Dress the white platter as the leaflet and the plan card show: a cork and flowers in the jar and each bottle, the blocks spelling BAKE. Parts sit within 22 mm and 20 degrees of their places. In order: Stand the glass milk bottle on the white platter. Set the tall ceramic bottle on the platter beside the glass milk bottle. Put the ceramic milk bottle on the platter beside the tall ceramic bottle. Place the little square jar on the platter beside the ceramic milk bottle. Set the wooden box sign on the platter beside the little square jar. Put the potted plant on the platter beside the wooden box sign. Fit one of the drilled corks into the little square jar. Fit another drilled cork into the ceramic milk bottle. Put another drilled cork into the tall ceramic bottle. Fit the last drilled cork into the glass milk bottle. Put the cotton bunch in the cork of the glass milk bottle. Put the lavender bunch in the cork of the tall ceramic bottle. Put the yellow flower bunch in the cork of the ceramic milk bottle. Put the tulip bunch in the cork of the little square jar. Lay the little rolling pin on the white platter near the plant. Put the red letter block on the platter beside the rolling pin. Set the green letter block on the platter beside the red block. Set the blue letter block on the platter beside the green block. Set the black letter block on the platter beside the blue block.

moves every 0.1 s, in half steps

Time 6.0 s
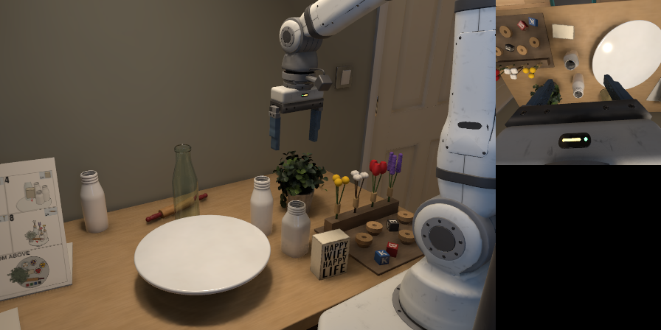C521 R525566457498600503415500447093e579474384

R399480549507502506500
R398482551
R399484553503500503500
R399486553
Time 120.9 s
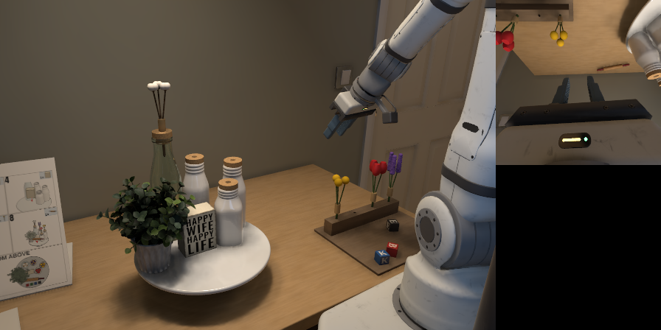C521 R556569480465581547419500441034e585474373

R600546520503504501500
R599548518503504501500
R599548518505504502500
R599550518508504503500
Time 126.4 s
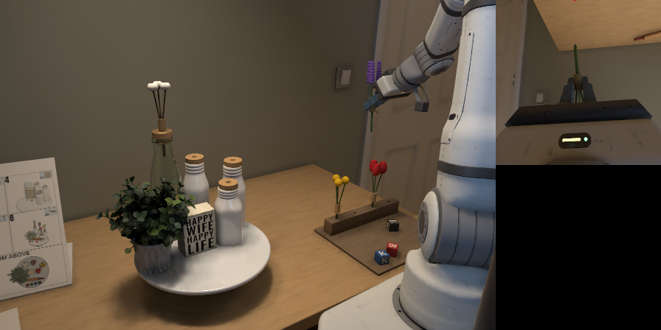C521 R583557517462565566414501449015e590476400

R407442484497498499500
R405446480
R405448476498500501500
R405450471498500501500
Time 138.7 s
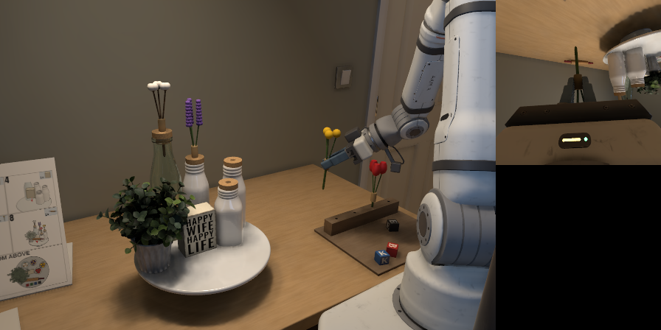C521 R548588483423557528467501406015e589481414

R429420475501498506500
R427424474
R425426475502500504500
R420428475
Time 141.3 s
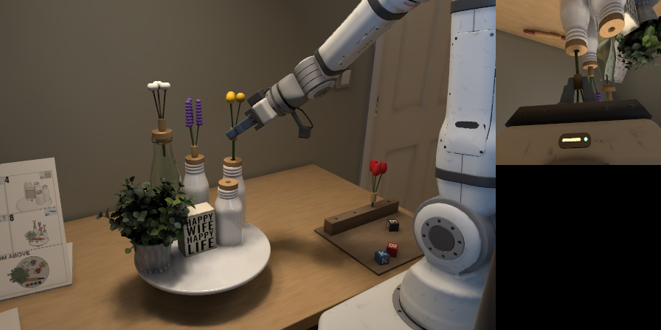C521 R491564463424560526467500406015e578474387

R500550500
R500546500
R500536500
R502526499
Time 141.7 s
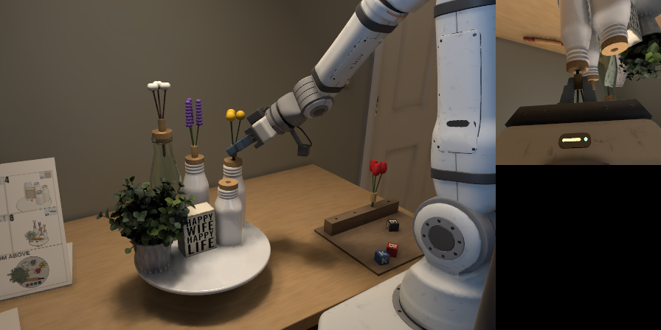C521 R491574463424560526467500406015e574475392

R502512499
hold
R500502500
hold
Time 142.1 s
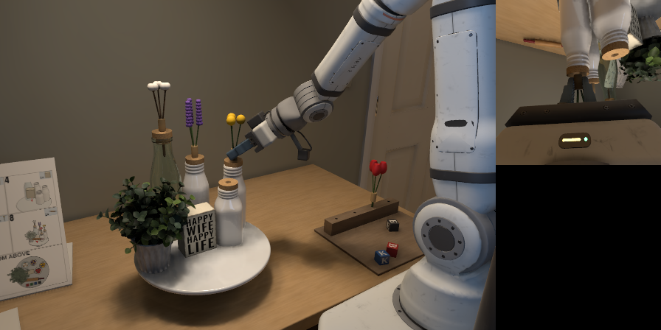C521 R491575463424560527467500406015e573475393

hold
R500500500
hold
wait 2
R500500500500500500513
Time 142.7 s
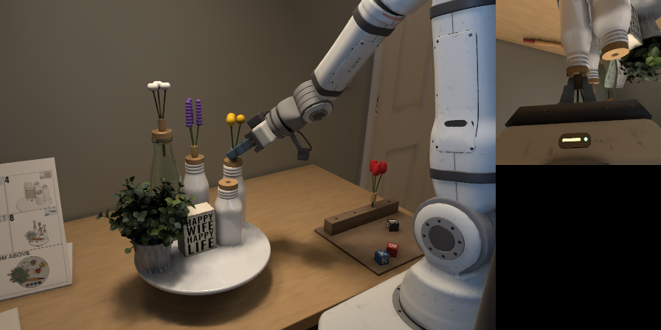C521 R491575463424560526467500406015e573475393

hold
hold
hold
R502498499
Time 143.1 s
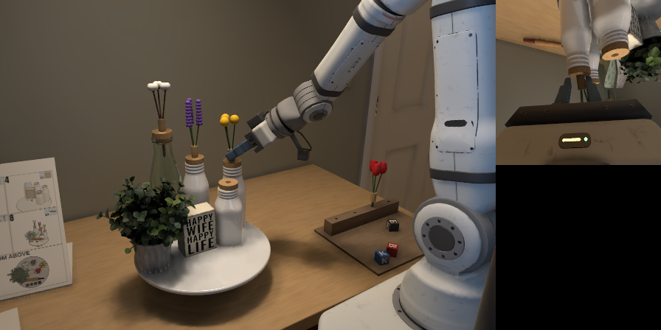C521 R491575463424560526467500406028e573475393

R515488495
R534474489500500500506
R556466487499498498500
R571468491497498495500
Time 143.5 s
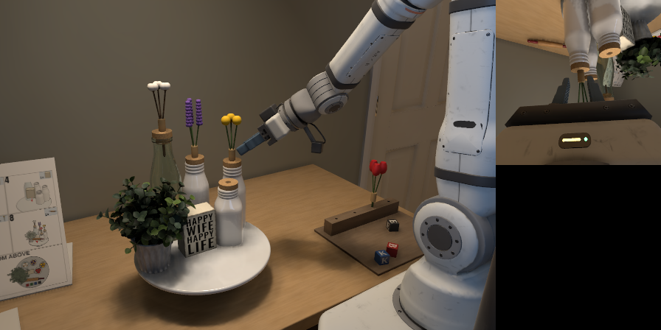C521 R499570461425561526468500405034e578474387

R589478501497498493500
R604490505497498493500
R612504508497496493500
R612514510498496492500
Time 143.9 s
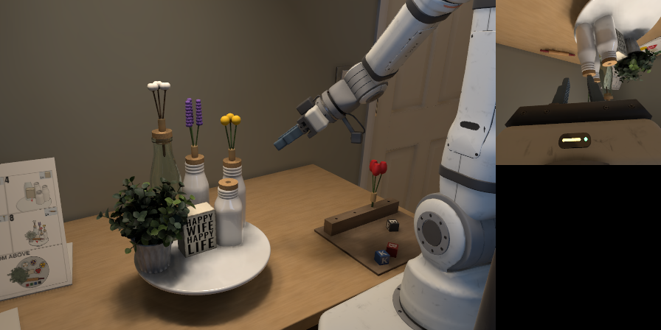C521 R522569462427565523470500405034e584473379

R611522511498496492500
R610526509497496495500
R608530510498496496500
R608532514498496496500
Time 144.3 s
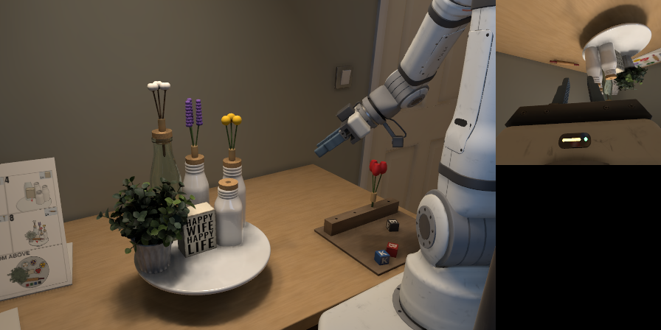C521 R545574464429567520472500404034e584474382

R607534517
R606536519499496498500
R604540525
R602540530500496500500
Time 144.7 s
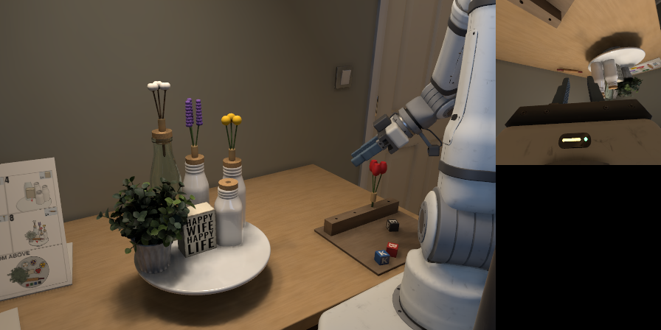C521 R568582469429568518475499403034e589475394

R599542533501496502500
R597544539501496502500
R593546545501496502500
R590546551502496504500
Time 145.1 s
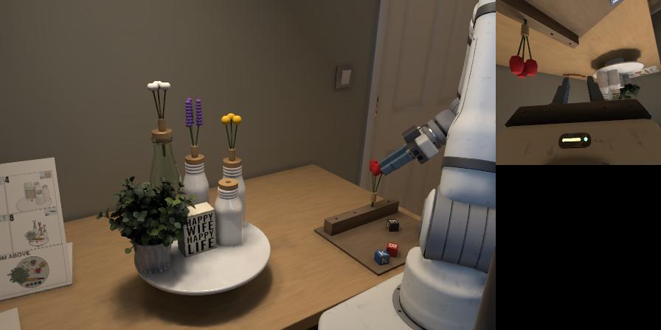C521 R588591477427566516478499402034e601481411

R585548555503496505500
R579550561503496505500
R569554567502496508500
R556558573502496508500
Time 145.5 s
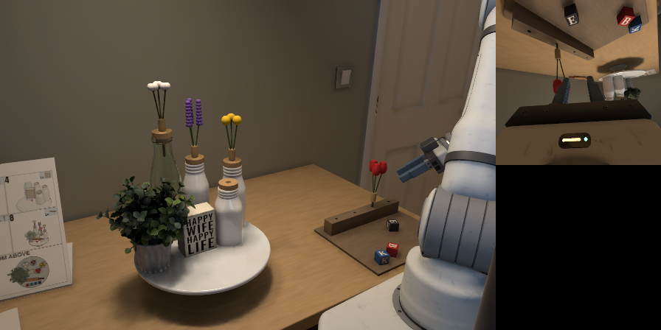C521 R604602491423562514482499402034e616494428

R532564573502498508500
R502566567502498510500
R479556549503498507500
R466544531503498505500
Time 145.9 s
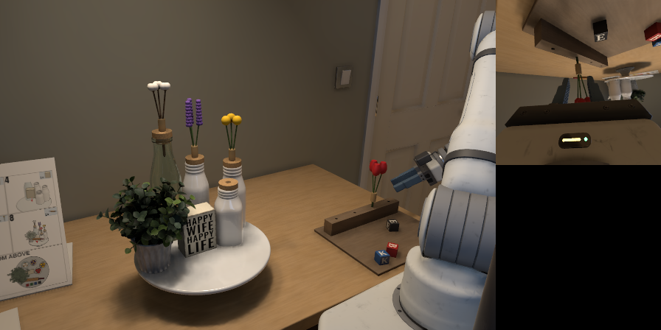C521 R604614503419557513484500401034e623509443

R471524513
hold
hold
R500500500
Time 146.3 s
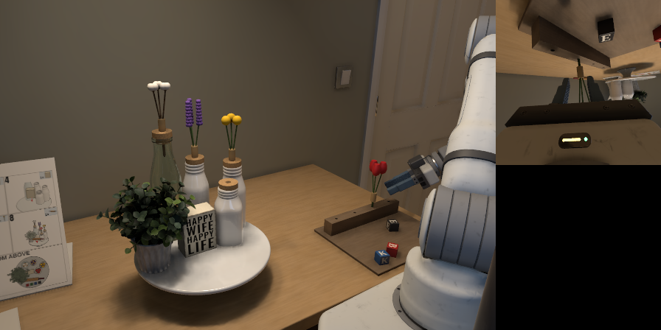C521 R602616504418556513484500401034e622511446

hold
hold
hold
R482510499
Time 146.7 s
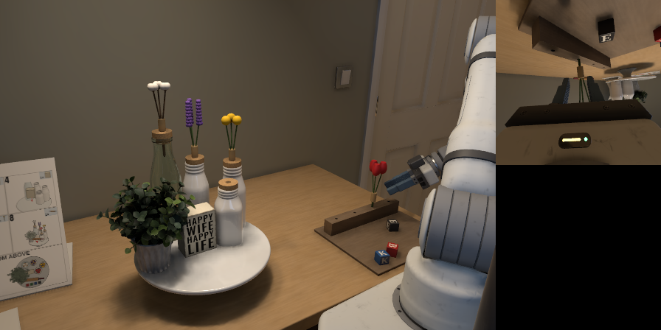C521 R601617504418556513484500401034e622511446

R462520500
R453526502
R455526503
R467520504
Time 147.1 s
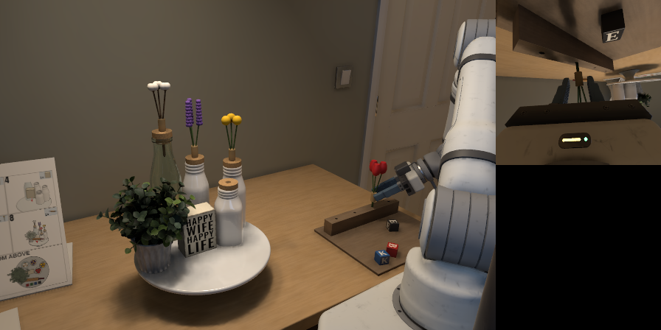C521 R592622505418556513484500401034e619513449

R478514504
R489508501
hold
R500500500
hold
R500500500500500500475
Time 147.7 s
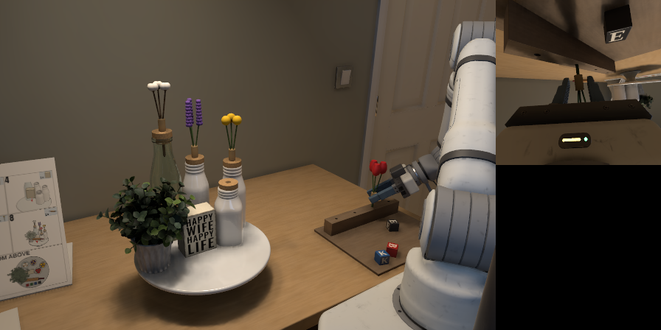C521 R590624505418556513484500401034e617514450

hold
hold
hold
hold
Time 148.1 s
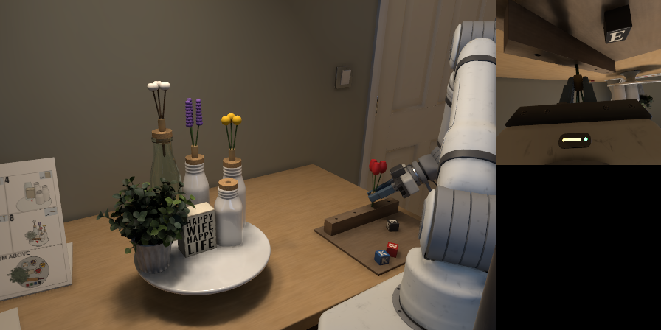C521 R590624505418556513484500401015e617514450

hold
R500496500
R500478500
R500458500
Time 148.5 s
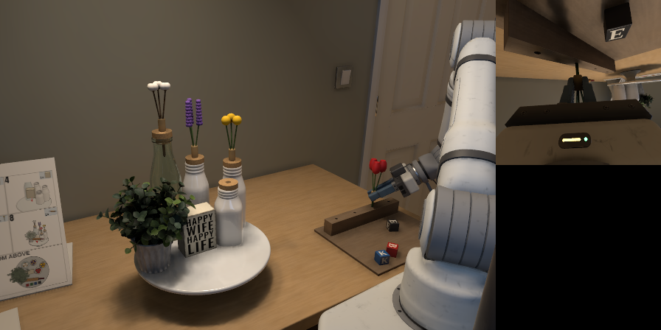C521 R590622505418556513484500401015e617513450

R500448500
R500446500
R497444499501500502500
R491440495
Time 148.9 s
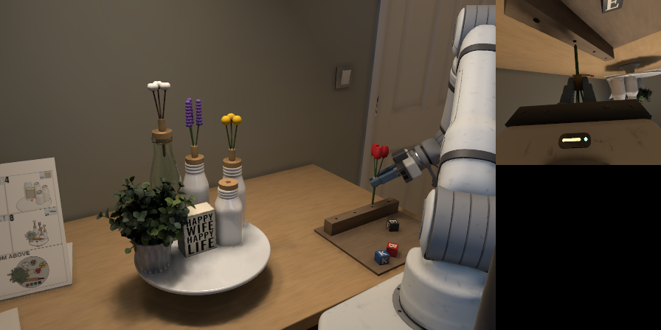C521 R589611505418556513484500401015e615506444

R473430484500498504500
R453420471501496506500
R437420459502496508500
R429426451502496508500
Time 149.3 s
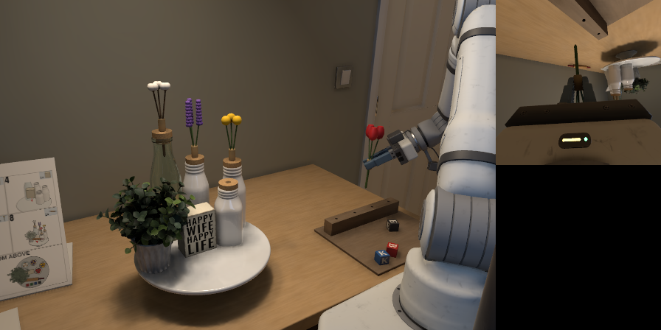C521 R580595500416553513485500401015e607495434

R426434448501494506500
R425436447500494504500
R423440443500496504500
R424442440500496504500
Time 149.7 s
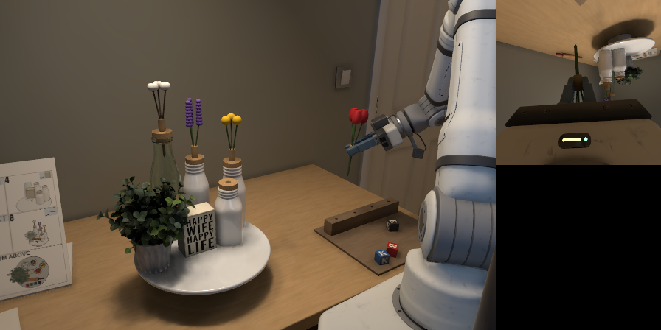C521 R564581488414550510489500401015e597484421

R423444439500496504500
R421444439500494504500
R421446439
R421448439501496502500
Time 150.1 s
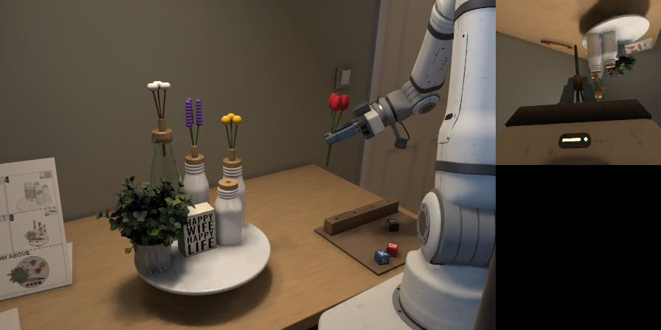C521 R547569475412548507492500400015e589477404

R420452440500496500500
R418454441500494500500
R414458443
R410462444500496500500
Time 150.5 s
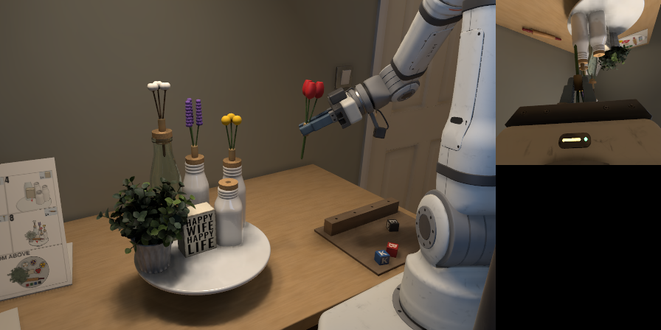C521 R529559462412548505495500400015e584474386

R407468446499496498500
R405474451499494498500
R402486455499494498500
R400498460500496496500
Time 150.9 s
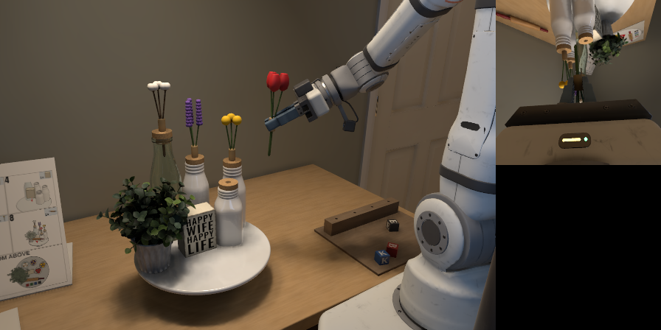C521 R508554451413550501498500400015e584473377

R400516469500496496500
R408534477500496496500
R437548487500498496500
R466548494501498497500
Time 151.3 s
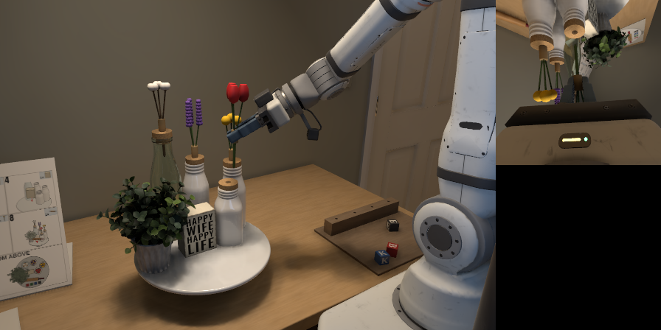C521 R490561445415553499501500400015e580474383

R488530497
R496512502
hold
hold
